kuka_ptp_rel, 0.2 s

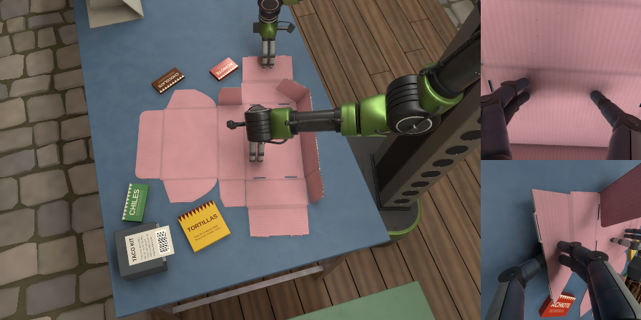R joints 4 2 74 -5 -76 -96, 447 -178 33, -2 58 -82, -3 82 58, 1, tips 0 -16 143, 12 3 145, -12 3 145. L joints -6 9 63 42 -71 83, 488 105 18, 1 0 -100, 1 -100 0, 93, tips 0 55 145, 12 -55 146, -12 -55 145. Torso joints 807. Base. Camera 532 677 1105, 0 -43 -90, -100 -1 0

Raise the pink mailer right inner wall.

R: PTP_REL {A1 0.17, A2 0.06, A3 -0.03, A4 0.63, A5 -0.02, A6 -0.34}
R: GRIP(0.0)
L: GRIP(88.9)
